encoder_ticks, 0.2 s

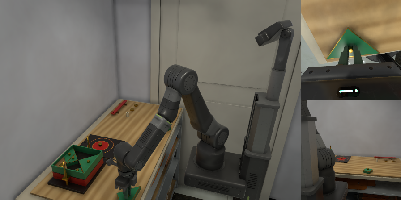R joints -57 43 91 0 46 64, 380 368 48, 0 0 -100, -12 -99 0, 12. Torso joints 447. Base. Camera 36 1104 896, 28 -86 -43, -95 -31 0
1404,2534,3082,2050,2574,2771,12,447,0,0,2048

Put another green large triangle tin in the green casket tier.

1417,2512,3070,2050,2609,2730,0,447,0,0,2048
